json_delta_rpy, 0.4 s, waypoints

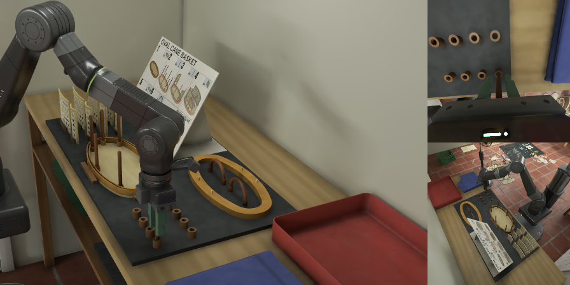R 387 -498 68, 0 0 -100, -3 -100 0, 28. Base. Camera -58 -1510 824, 45 78 -44, 87 -49 4

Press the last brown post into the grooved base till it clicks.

{"arm": {"position": {"x": 0.0, "y": 0.0, "z": -6.0}, "rotation": {"roll": 0.1, "pitch": 0.3, "yaw": 0.3}, "grip": 0.00}, "base": {"forward": -0.1, "left": 0.2, "turn_left": 0.0}}
